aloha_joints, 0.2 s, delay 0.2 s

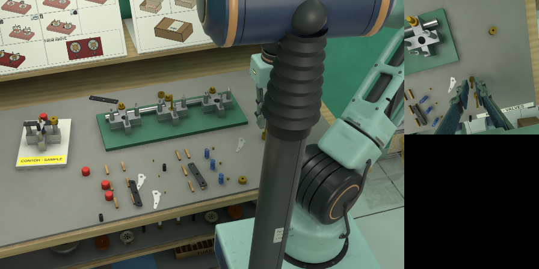R joints 66 50 76 118 -57 63 35, 441 -64 73, -1 0 -100, 7 -100 0, 18. Torso joints 300. Camera -565 379 979, 72 -20 -66, -24 -97 2
[1.144, 0.879, 1.327, 2.056, -0.993, 1.093, 0.610, 0.13, 0.300]

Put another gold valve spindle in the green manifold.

[1.147, 0.876, 1.330, 2.059, -0.994, 1.090, 0.611, 0.00, 0.300]
